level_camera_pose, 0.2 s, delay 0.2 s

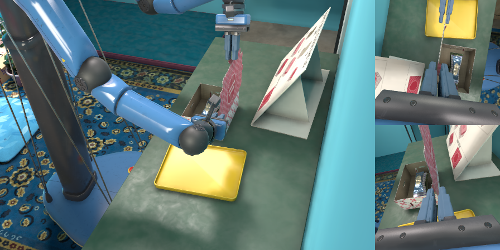R 49 808 934, 32 43 85, 94 1 -35, 10. L 99 688 1086, -6 90 -43, -93 11 36, 10. Base. Camera 956, -4 66 75, 100 5 0
R512702484532543585594501465010 L525672522494590457407511536010 B500500500

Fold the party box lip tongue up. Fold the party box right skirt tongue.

L524675522494590457407511536010
